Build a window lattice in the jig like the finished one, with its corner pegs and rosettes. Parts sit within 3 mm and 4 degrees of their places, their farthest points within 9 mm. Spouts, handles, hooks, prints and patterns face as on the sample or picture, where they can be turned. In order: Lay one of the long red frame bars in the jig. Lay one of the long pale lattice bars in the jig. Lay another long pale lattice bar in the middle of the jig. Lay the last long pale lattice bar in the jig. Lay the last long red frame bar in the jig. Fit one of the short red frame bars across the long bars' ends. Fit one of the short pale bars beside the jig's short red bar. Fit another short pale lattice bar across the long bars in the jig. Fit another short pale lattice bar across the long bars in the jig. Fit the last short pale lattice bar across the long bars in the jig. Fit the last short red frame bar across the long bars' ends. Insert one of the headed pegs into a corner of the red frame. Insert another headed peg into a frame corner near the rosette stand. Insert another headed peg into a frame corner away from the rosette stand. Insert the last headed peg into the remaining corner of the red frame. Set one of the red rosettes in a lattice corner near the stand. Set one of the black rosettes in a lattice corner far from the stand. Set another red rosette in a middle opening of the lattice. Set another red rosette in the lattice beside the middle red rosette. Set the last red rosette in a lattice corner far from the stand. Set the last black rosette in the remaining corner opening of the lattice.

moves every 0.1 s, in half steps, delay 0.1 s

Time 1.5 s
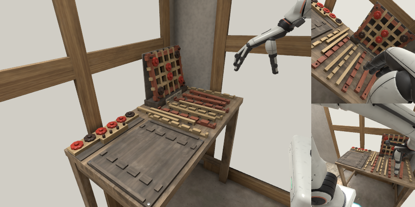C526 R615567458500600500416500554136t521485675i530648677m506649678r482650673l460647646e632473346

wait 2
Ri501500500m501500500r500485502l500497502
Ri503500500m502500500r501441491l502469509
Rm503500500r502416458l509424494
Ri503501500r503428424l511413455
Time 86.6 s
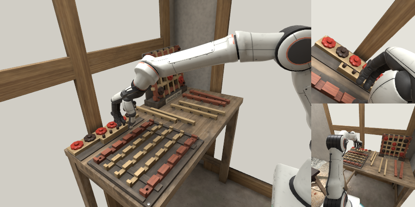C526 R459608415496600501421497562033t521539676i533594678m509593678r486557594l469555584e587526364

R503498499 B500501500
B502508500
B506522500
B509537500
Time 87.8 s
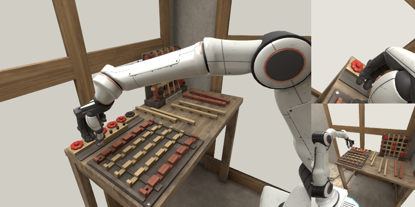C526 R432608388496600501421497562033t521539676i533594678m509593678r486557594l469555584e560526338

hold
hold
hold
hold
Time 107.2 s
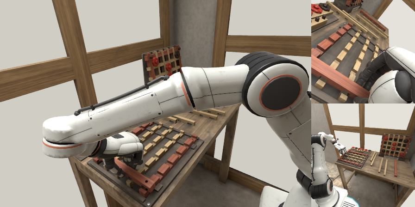C526 R467620361504600508562491578020t520545676i533586678m508586677r485561579l469560572e548533324

R504504500
hold
hold
hold
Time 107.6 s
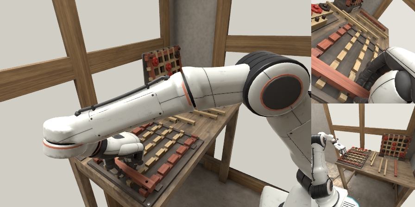C526 R467620361504600508562491578020t520545676i533586678m508586677r485561579l469560572e548533324

R504494500
R504486500499500502500
R502484501
R502490501
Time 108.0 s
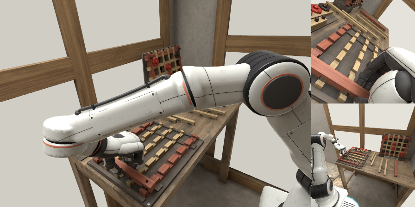C526 R467618361504600508562491578020t520545676i533586678m508587678r485561579l469560572e549533324

hold
hold
R502500501499502497500
R502504501499502494500
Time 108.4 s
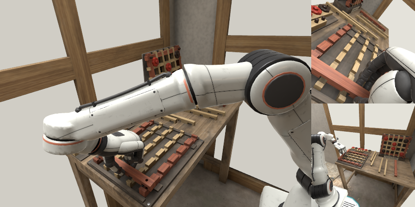C526 R467619361505600508562491578020t520545676i533586678m508587678r485561579l469560572e548533324

R502504501
R502502501
R502502501
R503504499
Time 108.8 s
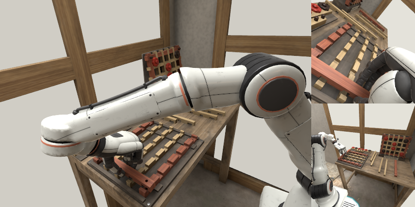C526 R467620361506600507562490578020t520545676i533586678m508587678r485561579l469560572e547534324

R504504500
R503504499
R502506501
hold
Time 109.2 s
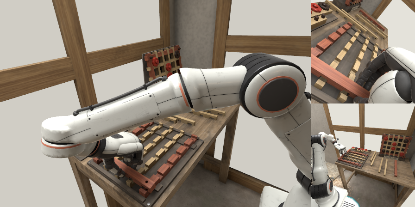C526 R467620361506600508562490578020t520545676i533586678m508587678r485561579l469560572e547534324

hold
R503498502
R502492501
R502492501
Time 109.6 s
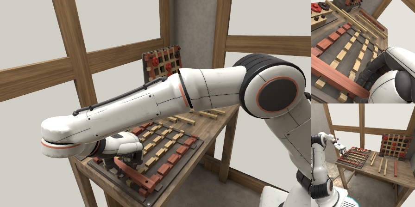C526 R467620361506600508562490578020t520545676i533586678m508587678r485561579l469560572e547534324

hold
R503500502
R502504501
R502506501
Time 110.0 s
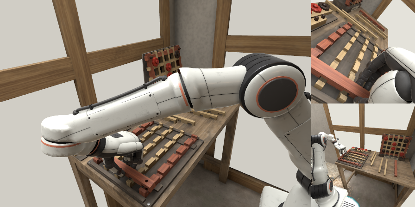C526 R467620361506600508562490578020t520545676i533586678m508587678r485561579l469560572e547534324

R502504501
R502504501
hold
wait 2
R504498500
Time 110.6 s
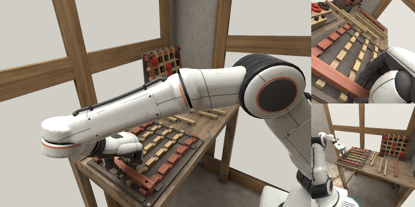C526 R467620361506600508562490578020t520545676i533586678m508587678r485561579l469560572e546534324

R506492499
hold
Rt504530489m500484492
R502500501
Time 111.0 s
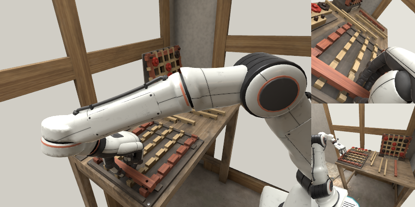C526 R467619361506600508562490578020t520545676i533586678m508587678r485561579l469560572e547534324

R502504501
R503504499
R503504499
hold
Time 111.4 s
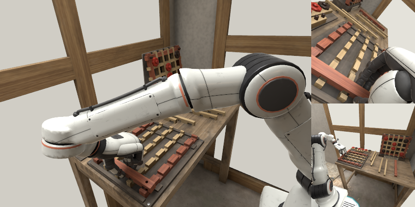C526 R467621361506600508562490578020t521545676i533586678m509586677r485561579l469560572e547534324

hold
hold
R503502499502500497500
R501506498506500494500
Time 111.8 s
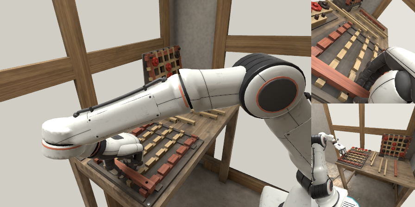C526 R467621361507599508562489578020t521545676i533586678m509586677r485561579l469560572e546535324

R501508498509500494500
R501506498508500495500
R500504496
R499500494501500498500
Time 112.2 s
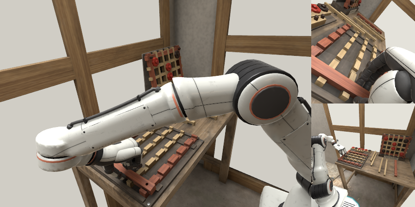C526 R467623360511599513562483577020t521545676i533586678m509586677r485561579l469560572e543537323

R499498494
hold
R503500499494500506500
R503502502487500509500
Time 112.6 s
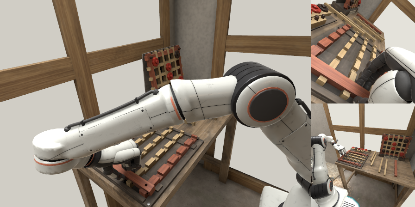C526 R466623360509599511562486577020t521545676i533586678m509587677r485561579l469560572e543537323

R505502503486500510500
R505500503489500510500
R504500500491500506500
hold
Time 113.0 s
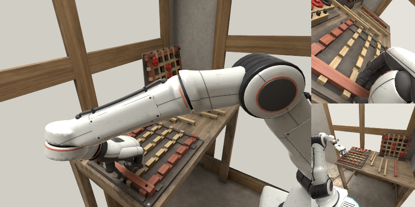C526 R466624360504600504562494578020t521545676i533586678m509587677r485561579l469560572e547534325

R503498499
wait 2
Rt503523493i498487496m499488495
Rt501508498i499496499m500496499
Rt500499500i500501500m500501500
Rt500499500i500501500m500501500
Rt500498500i500502500m500502500
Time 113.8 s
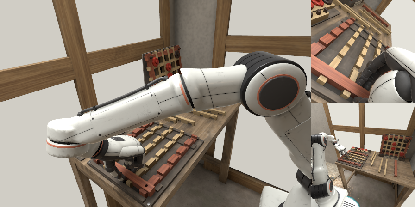C526 R466624360504600504562495578023t521544676i533588678m509588678r485561579l469560572e547534325

Rt500498500i500502500
Rt500496499i500503499m500503499
Rt500498500m500503499
Ri500502500m500503499
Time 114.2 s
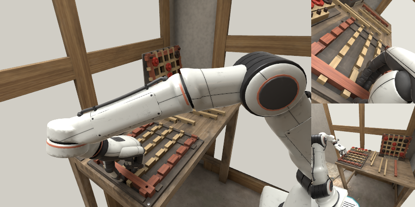C526 R466624360504600504562495578030t521540676i533591677m509591677r485561579l469560572e547534325

Rm500502500r501500500l499500500
hold
hold
hold
hold
